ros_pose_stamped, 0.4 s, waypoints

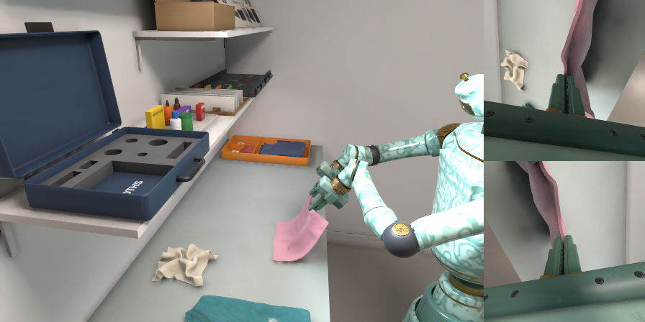R 578 -74 995, 63 6 -77, 78 -1 63, 3. L 578 38 990, 61 -6 -79, -79 1 -61, 3. Base. Camera 611 1116 1606, 19 -91 -38, -98 -20 0
right_pose: {position: {x: 0.5775, y: -0.0740, z: 0.9954}, orientation: {x: 0.661, y: 0.671, z: 0.258, w: 0.215}}
right_gripper: {position: 0.0028}
left_pose: {position: {x: 0.5777, y: 0.0384, z: 0.9897}, orientation: {x: -0.658, y: 0.680, z: -0.249, w: 0.209}}
left_gripper: {position: 0.0026}
base: {forward: 0.0000, left: 0.0000, turn_left: 0.000}

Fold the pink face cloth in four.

right_pose: {position: {x: 0.5500, y: -0.0739, z: 1.0265}, orientation: {x: 0.665, y: 0.674, z: 0.248, w: 0.203}}
right_gripper: {position: 0.0000}
left_pose: {position: {x: 0.5503, y: 0.0382, z: 1.0206}, orientation: {x: -0.660, y: 0.682, z: -0.243, w: 0.201}}
left_gripper: {position: 0.0021}
